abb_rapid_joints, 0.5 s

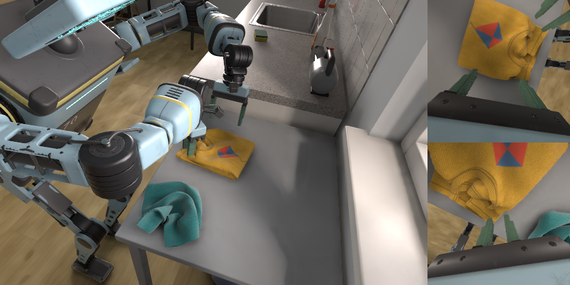R joints 127 1 -91 90 -84 91 42, 443 70 856, -4 -3 -100, 72 -69 0, 24. L joints 150 49 -118 104 -64 68 -44, 519 222 893, 0 -26 -97, -100 0 0, 90. Torso joints 314. Base. Camera 662 -496 1437, -18 72 -67, 95 31 8
T_ROB_R: MoveAbsJ [126.8,1.3,-91.2,89.8,-84.3,90.9,42.0], vmax, fine, tool0;
T_ROB_R: g_MoveTo 24.1;
T_ROB_L: MoveAbsJ [150.1,49.0,-118.2,103.7,-63.9,68.2,-44.0], vmax, fine, tool0;
T_ROB_L: g_MoveTo 89.8;
Set_torso [314.2];
Set_base [0.0,0.0,0.0];

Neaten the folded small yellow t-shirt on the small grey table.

T_ROB_R: MoveAbsJ [127.7,11.7,-88.3,105.0,-92.0,83.0,40.0], vmax, fine, tool0;
T_ROB_L: MoveAbsJ [150.1,49.0,-118.3,103.6,-63.9,68.1,-44.1], vmax, fine, tool0;
Set_base [0.1,0.2,0.0];
